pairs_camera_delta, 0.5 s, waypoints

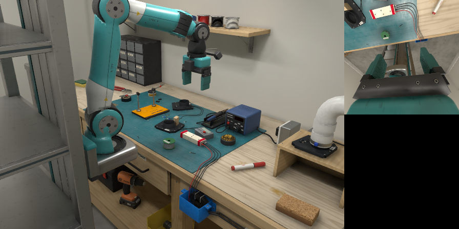R 88 -116 1103, 0 92 39, 68 29 -68, 81. Camera 1537, 0 -92 -39

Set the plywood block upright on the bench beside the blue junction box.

position x=-46 y=+25 z=+189 rotation rx=+0.2 ry=-7.5 rz=-3.3 grip=-35
